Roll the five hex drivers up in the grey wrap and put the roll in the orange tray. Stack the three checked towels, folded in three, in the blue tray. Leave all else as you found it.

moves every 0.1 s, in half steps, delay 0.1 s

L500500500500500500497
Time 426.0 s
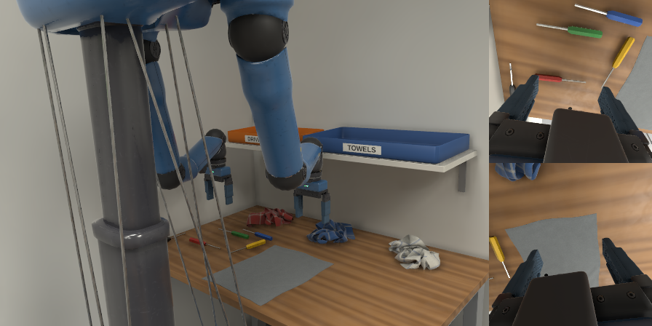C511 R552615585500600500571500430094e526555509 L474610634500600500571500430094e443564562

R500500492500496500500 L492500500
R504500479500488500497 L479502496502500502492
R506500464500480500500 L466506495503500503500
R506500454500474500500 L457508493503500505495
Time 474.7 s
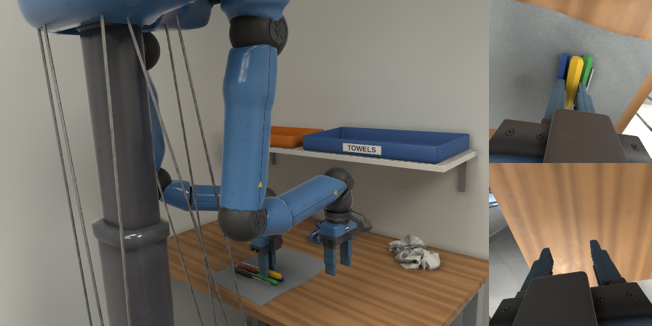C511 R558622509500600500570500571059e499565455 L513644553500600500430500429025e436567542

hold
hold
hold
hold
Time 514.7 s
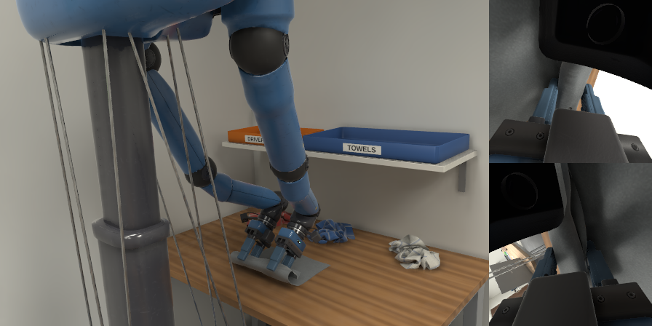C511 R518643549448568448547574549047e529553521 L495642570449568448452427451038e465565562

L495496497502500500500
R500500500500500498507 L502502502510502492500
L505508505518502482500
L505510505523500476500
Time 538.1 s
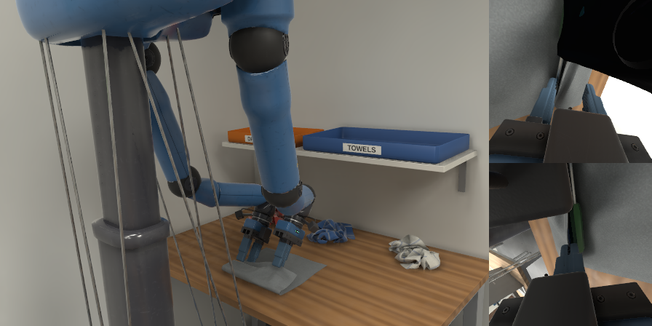C511 R520639551459581458557559558002e523564504 L496643570459581458443442442040e455569555

hold
L500500498498500500494
hold
L500500500500500500490
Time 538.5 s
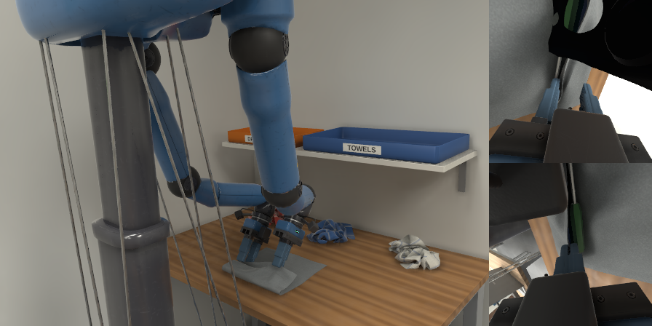C511 R520639551459581458557559558002e523564504 L496643570459581458443441442034e455569555

L502502502
L505506505500500500490
L506506507
L506506507500500500486
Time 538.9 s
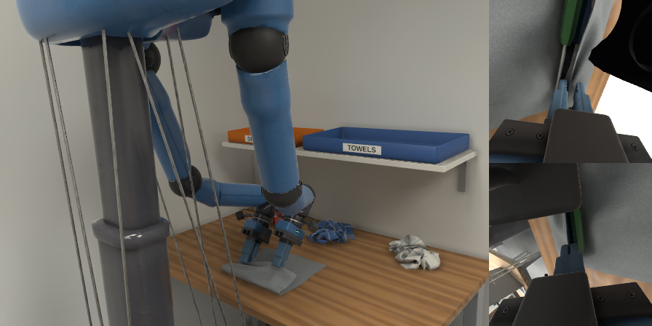C511 R520639551459581458557559558002e523564504 L496644571459581458443441442014e457569556

L506506507
L508506507
L505504505
hold
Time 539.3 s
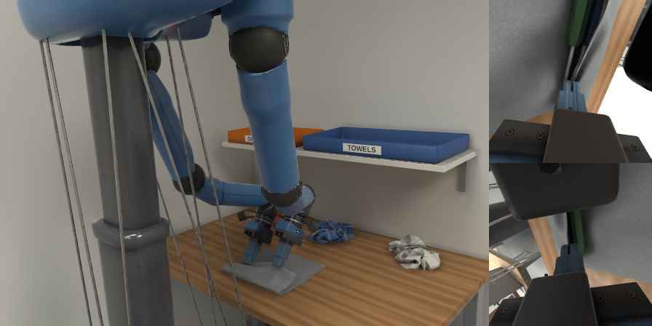C511 R520639551459581458557559558002e523564504 L498645572459581458443441443002e459568557

hold
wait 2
R502502500 L500496502
R502504502 L503494503
R503504505 L505492505
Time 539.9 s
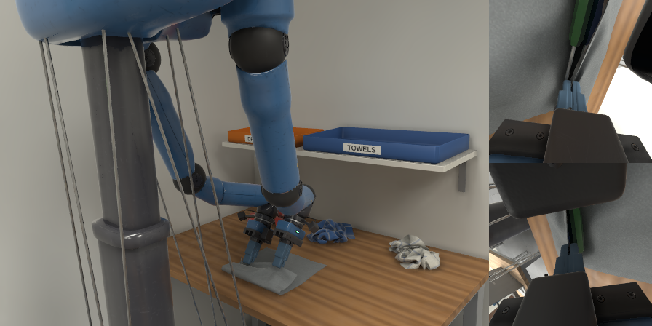C511 R521639551459581458557559558002e523564504 L498645573459581458443441442002e459568558

R505506505 L506492507
R505508505 L508494507
R505510505498500500500 L508496507498500502500
R505510505497500503500 L508498507
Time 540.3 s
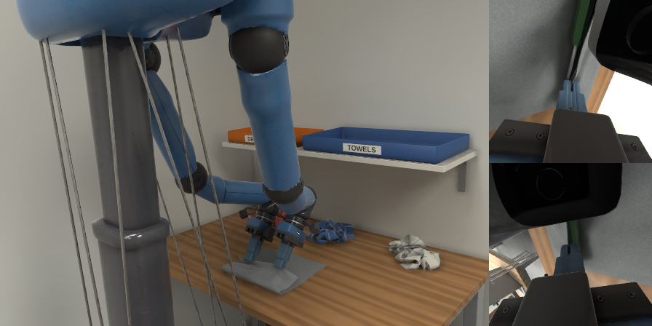C511 R522641552459581458557559558002e524563506 L499643574459581458443441443002e460567559

R505510505 L506498507498500502500
R503506505498500502500 L506500507498500502500
R500504502 L505500505498500502500
R500502500
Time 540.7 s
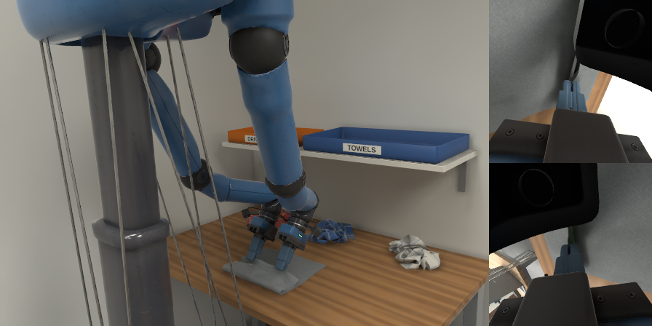C511 R523643553457579456555561556002e526560511 L501643576457579456445439443002e464566561

hold
hold
hold
R500500500
R500500500500500500512 L500500500500500500512
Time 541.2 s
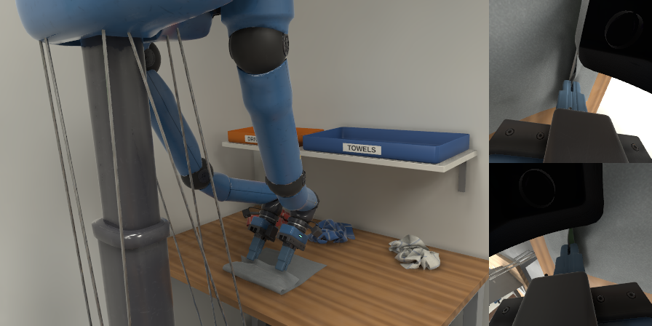C511 R523643553457579457555561557002e526560511 L501643576457579456445439443002e464565562

R500502502 L500502502
R502504502 L503504503
hold
R503502503 L502502502
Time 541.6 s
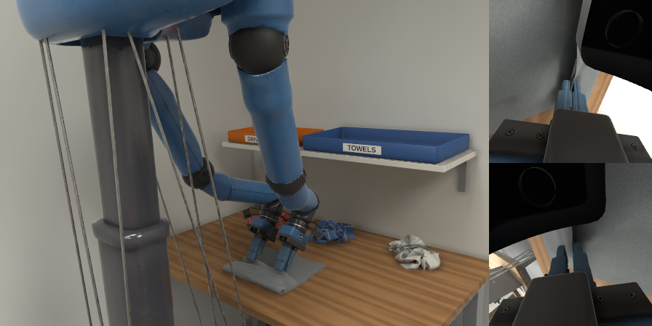C511 R523644554457579456555561557014e526559512 L501644576457579456445439443011e465565562

R505504505 L505504503502500498500
R508502507502500498500 L506504507
R508502508505500495500 L508502508503500495500
R508502510507500492500 L510502510507500494500
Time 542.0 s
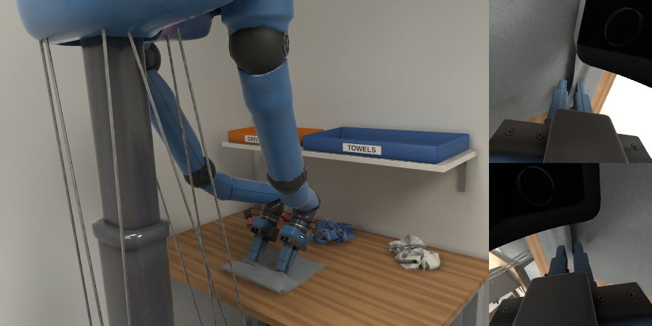C511 R524644555458580457556560557014e527558514 L502645577458580457444440443014e466564563

R510502510508500492503 L510500510508500492503
R510498510510500492510 L508496510510500490510
R506488507512500489500 L505490505512500489500
R500480500515500484522 L502482500515500486517
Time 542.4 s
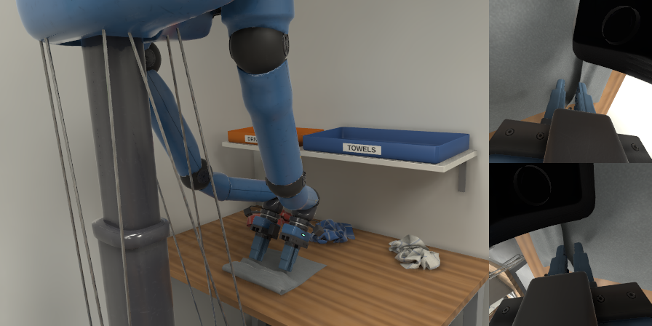C511 R527643557465586464560550562024e525561508 L505644580465586464440449438024e462566560

R492476492517500484500 L492476492517500484500
R484474483515500484512 L484472485517500484512
R476476475515500484500 L476476477515500484500
R471484470515500486507 L471484470515500484507
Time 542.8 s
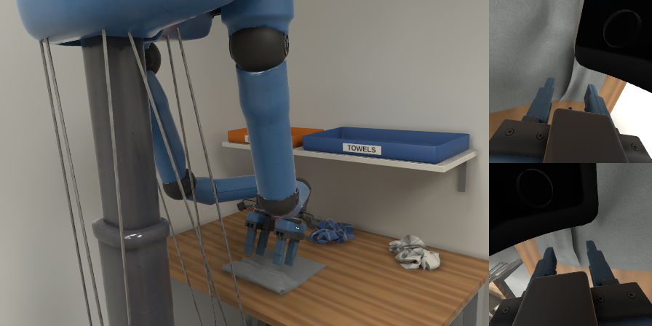C511 R524639555475593474565536566048e520567497 L503639578475593474435464433048e452570553

R470494468512500489500 L468494466512500489500
R471500470508500492500 L470500468507500494500
R476504475 L476504477503500497500
R484508481 L482508483
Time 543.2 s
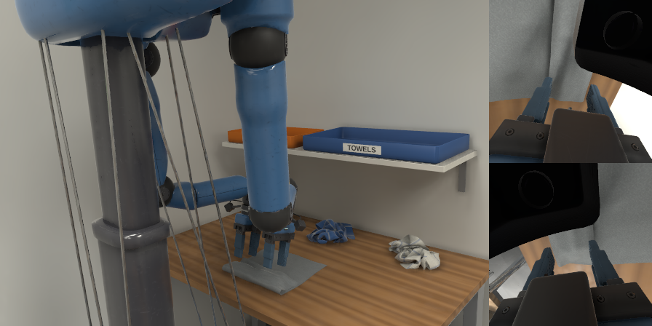C511 R518637548482597482568525569055e514571482 L496637570482597482432474431055e438572544

R490506492 L492506492
hold
R500500500
hold
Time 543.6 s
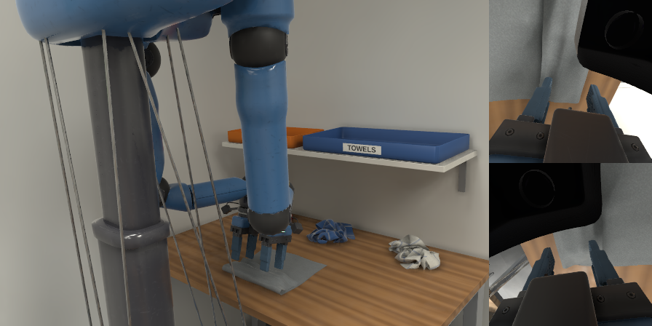C511 R516638547482597482568525569055e514572479 L494638569482597482432474431055e435573542

L500500500
R502506502 L500506498
R503514503 L500514500
R503516503 L500516502
R503514503 L503514503
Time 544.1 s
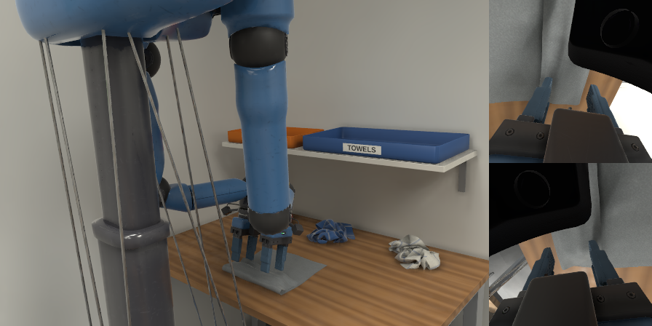C511 R516640547482597482568526569055e514572480 L494640569482597482432474431055e435573542

R505512505 L505514503
R506510507 L505512505
R505510505 L505510505
R505512503 L505510505
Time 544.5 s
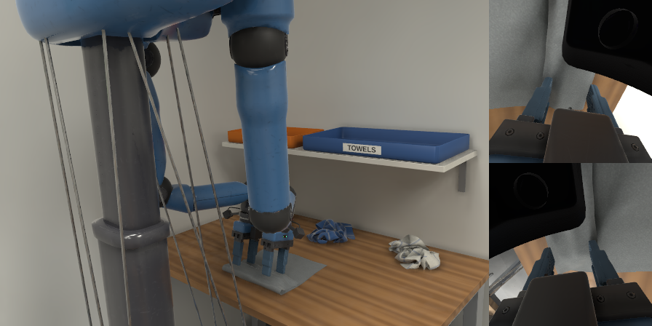C511 R517643548482597482568526569055e514571481 L495643570482597482432474431055e437573543

R502510502 L503508503
R500508502 L500508500
R500506500 L500508500
R500506500 L500506500
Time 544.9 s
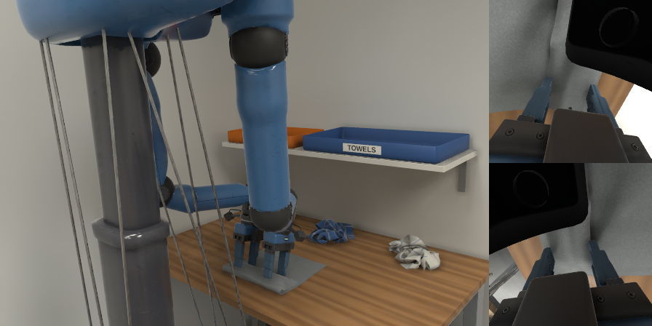C511 R518645549482597482568526569055e514571482 L496645570482597482433474431055e438572544

hold
hold
hold
L498494498503500497511
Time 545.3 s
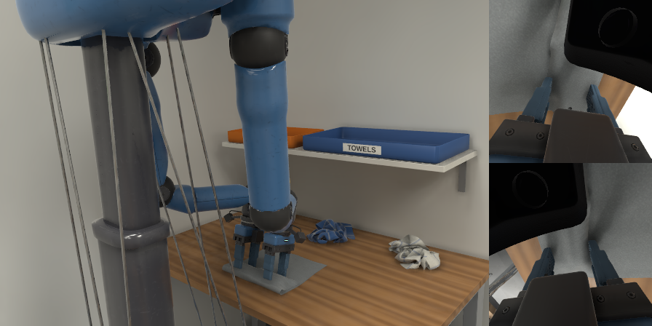C511 R518646549482597482568526569055e515571483 L496646570482597482432474431055e438572544

L497488497505500495531
L497488495508500490500
L495490495512500487539
L495498497515500486500
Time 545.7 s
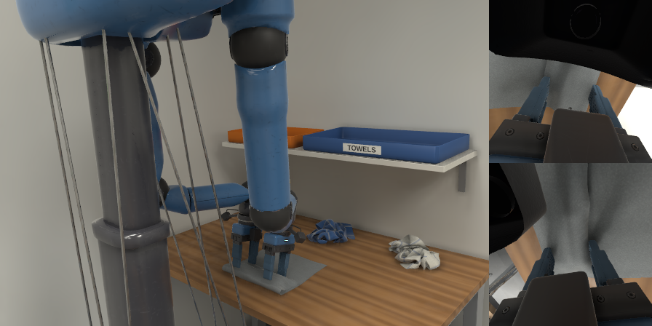C511 R518646549482597482568526569055e515571483 L495644570487598487431482430069e434573542

L498508498515500486500
L500516500515500486500
L500522500513500487500
L500520500
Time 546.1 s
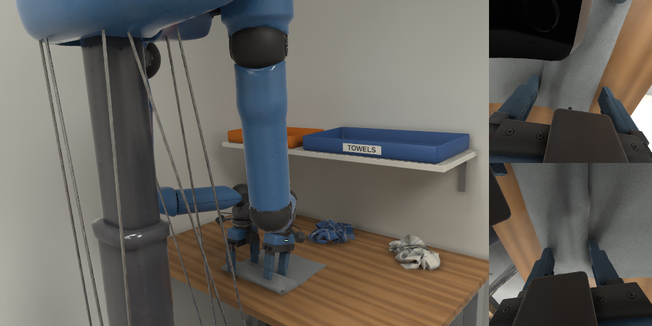C511 R518646549482597482568526569055e515571483 L495646570498600498430497429094e426572538

L500516498502500498500
hold
L500502500
hold
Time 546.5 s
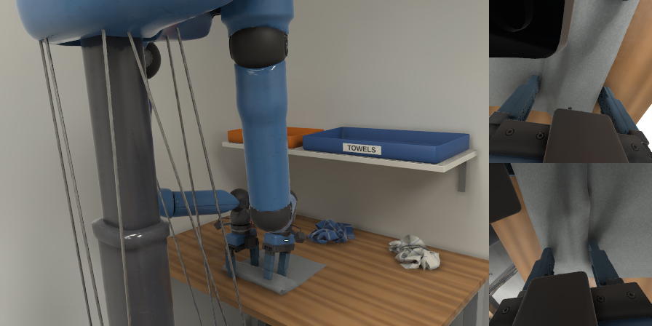C511 R518646549482597482568526569055e515571483 L495649569500600500430500428094e424572537

hold
L500500498500500500495
hold
L497498497500500500490
L495498497
L495500497500500500485
L495500495
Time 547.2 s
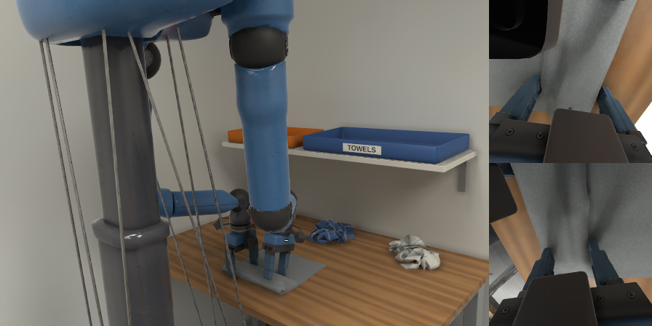C511 R518646549482597482568526569055e515571483 L494649569500600500430500428084e423572537

L495500495500500500496
L497500497
L497500497
hold
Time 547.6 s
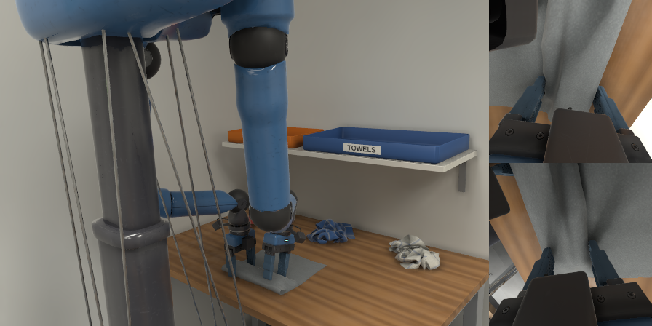C511 R518646549482597482568526569055e515571483 L493649568500600500430500428075e422571537

hold
hold
hold
L500494500495500505505
L500488500492500508500
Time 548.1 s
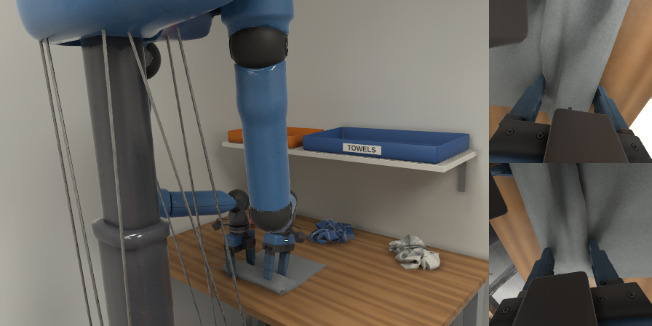C511 R518646549482597482568526569055e515571483 L493649568500600500430500428075e422571537

L502488502488500511500
L503486503485500516497
L505486505483500516500
L508488508485500516480
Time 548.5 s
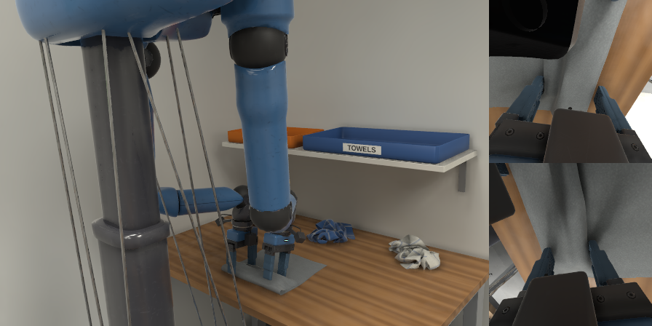C511 R518646549482597482568525569055e515571483 L493647568491599491431488429080e428572539

L508494510488500513500
L508500508492500508475
L507504505
L505504503
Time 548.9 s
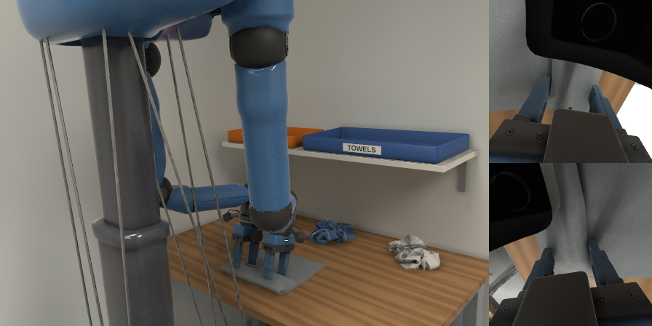C511 R518646549482597482568526569055e515571483 L495645570482597482432475431055e437572543

hold
hold
hold
R500500500502500498500 L500502500502500498500
R500500500503500497496 L500504500502500498497
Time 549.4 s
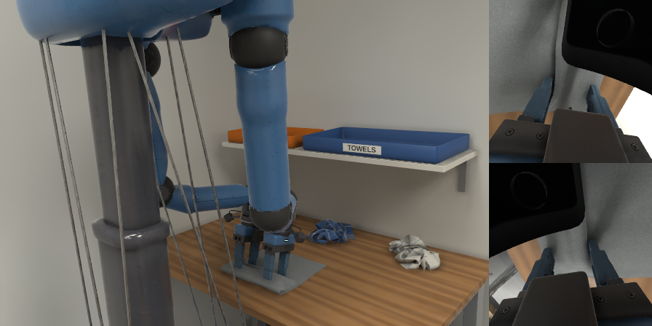C511 R518646549482597482568526569055e515571483 L496646570482597482432474431055e438572544

R503500503500500500500 L503502503
R506500507498500502492 L506498507498500502493
R508500508497500503500 L508498508497500503500
R510500508497500503492 L508500508497500503497
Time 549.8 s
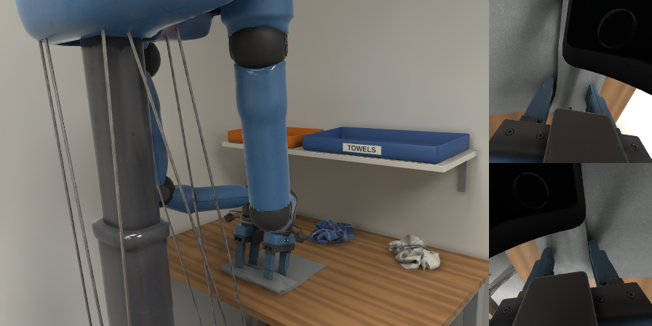C511 R519646549482597482568525569053e515571483 L497646571482597482432475431048e438572544

R510500508497500503500 L510500510497500503500
R508500508495500505496 L508500510497500505496
R508500508495500505500 L508500508497500505500
R508500508495500503497 L508502508495500505497
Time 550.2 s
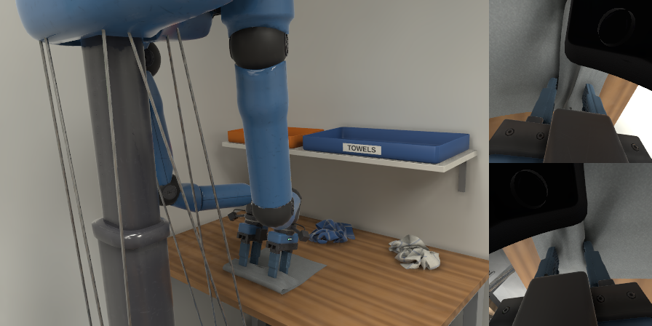C511 R521646551480596479567529568041e516570488 L499646573480596479433471432041e443572547

R508500508495500505500 L508502508495500505500
R508500508495500505496 L508502508495500505496
R508500510495500505500 L508498508495500505500
R508500508493500506497 L506500509493500506497
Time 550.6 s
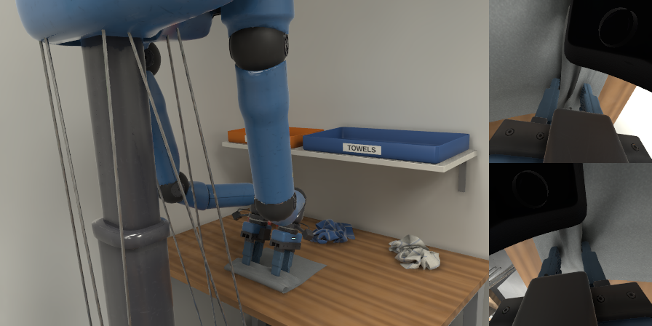C511 R523646553476594475566534567034e518568493 L501646575476594475434465433034e448571550

R508498508493500506500 L508500508493500506500
R508498508493500508500 L508500508493500506500
hold
L502498502498500502500
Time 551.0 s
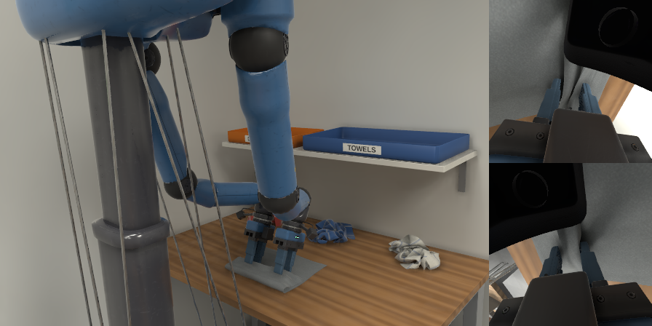C511 R524646555471591471564541565031e521566500 L502647577471591471436459435031e454570554

hold
hold
hold
hold
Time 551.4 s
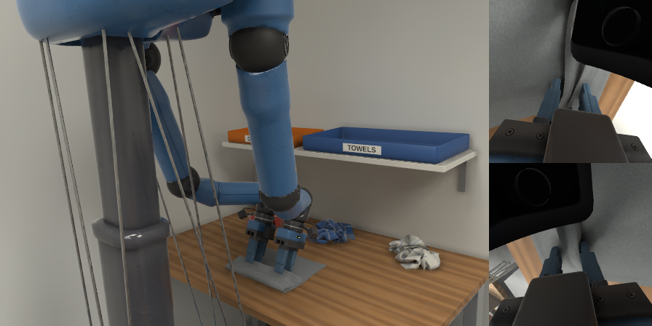C511 R525646555471591470564542565031e521566500 L502646577470591470437458435031e455569555

R497500497500500498503 L497500495502500498503
R492500493502500498500 L492500492
R490500490503500497500 L490500490502500498500
R490498490503500497500 L490498490503500497505
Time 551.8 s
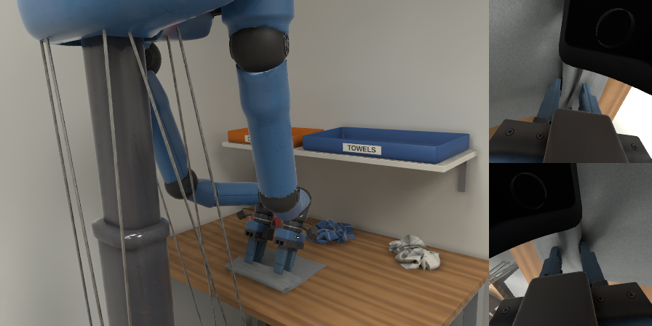C511 R524646555472591471564541565034e520566499 L502646576471591471436459435031e453570553

R492498490503500497500 L490498490503500497500
R492500490503500497504 L492500492503500497500
R492500492503500497500 L492500492503500497500
R490500492503500497500 L492500492503500497503
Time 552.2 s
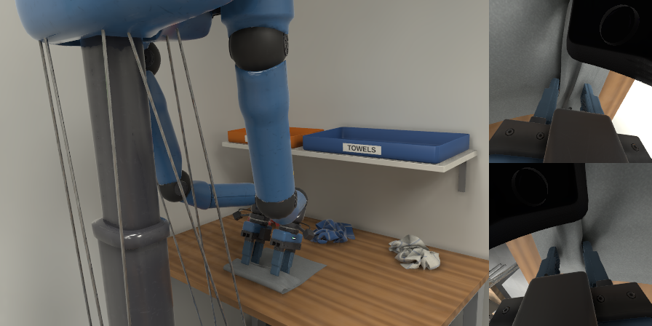C511 R522646552474593473565537566038e518568494 L499646574473592473435462434036e449571551

R490500490503500497500 L492500490503500497500
R491500488502500498503 L492500490503500495500
R492498492502500498500 L492500490
R490500492503500497500 L490500490502500498503
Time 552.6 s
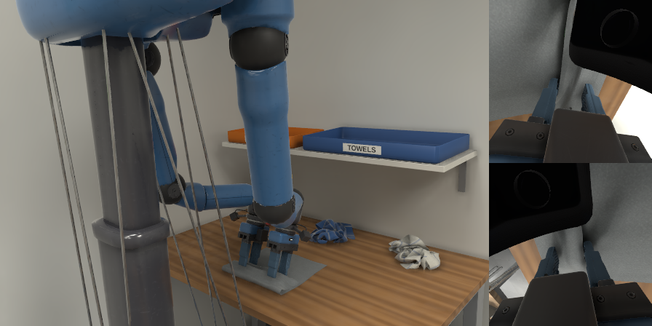C511 R520646550476594475566534567041e517570490 L498646572476594475434466433039e445572548

R490500490 L492500492503500497500
R492500490502500498503 L490500490
R492500490502500498500 L490500490502500498500
R492500492503500497500 L490500490503500497504
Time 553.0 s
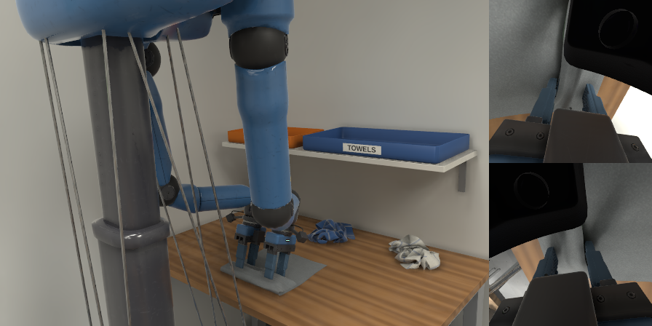C511 R518646548478595477566532568044e515570486 L495646570478595477434468432042e441572546

R492500492 L492500492
R490500490502500500503 L492500492502500498500
R490500490502500498500 L492500490502500498500
R492500492502500498500 L492498492
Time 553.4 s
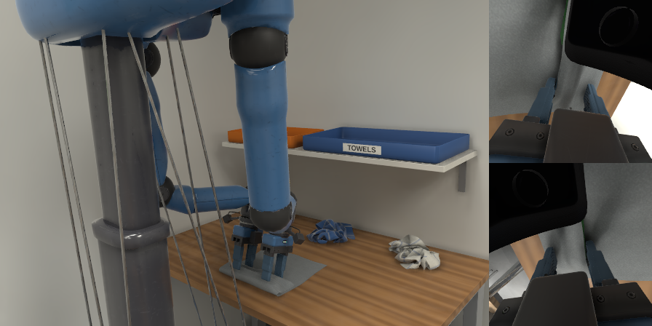C511 R516646546479596479567530568047e514571482 L493646568479596479433470432046e437572544

R495498495 L495498495502500500500
hold
R500500500
hold
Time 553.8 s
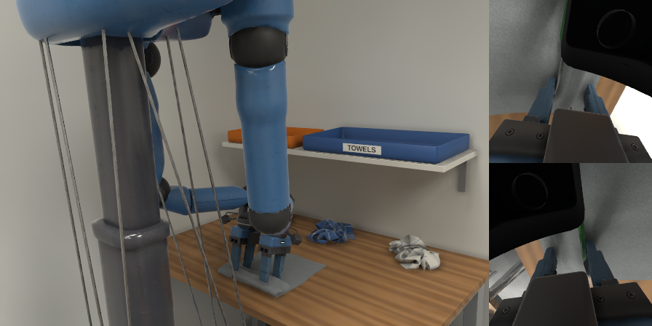C511 R514646545480596480567528568047e514572480 L492646567480596480433472431046e435573542

hold
hold
R500488500 L500488500500500500503
R502476502500500500503 L500478502
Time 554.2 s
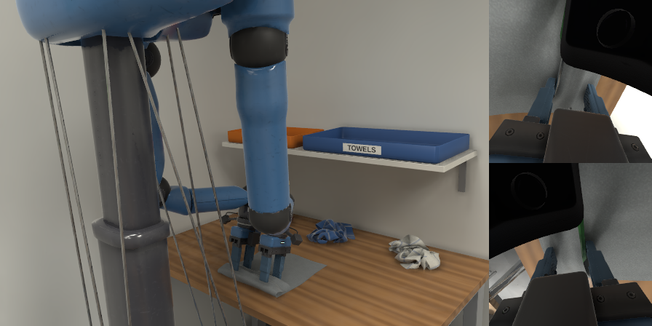C511 R515646545480596480567529568047e514572480 L492646567480596480433472431046e435573542

R503472503 L503474503
R508474508502500500500 L508474508
R523486522505500495500 L522484524505500495496
R539496538510500490494 L533496540510500490492
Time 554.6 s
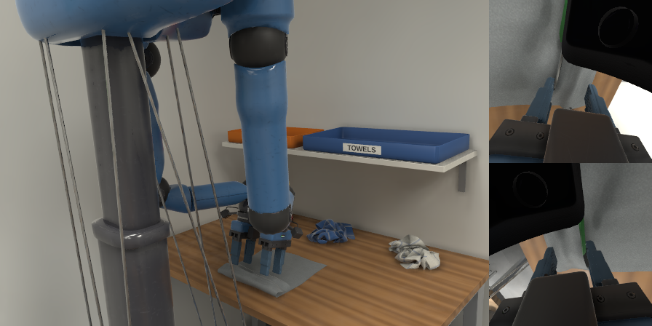C511 R515641546480596480567528569047e514572480 L493641568480596480433472431049e435573543

R556500557512500487500 L548502559512500489500
R569502571513500487487 L562502577513500487487
R576502575513500487500 L565502582513500487500
R576504574513500487493 L563502580514500489497
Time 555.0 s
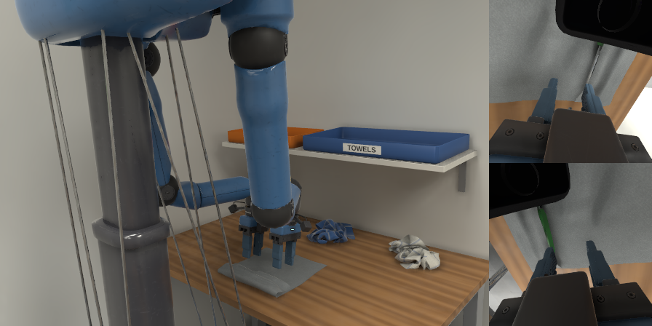C511 R529641560490599490569514570036e518569491 L505641583490599489431485429036e445572549

R570506567512500489500 L559506571512500489500
R560510557510500492496 L551510563510500490497
R547516547508500492500 L540516553508500492500
R536522535507500492500 L531520538507500494500
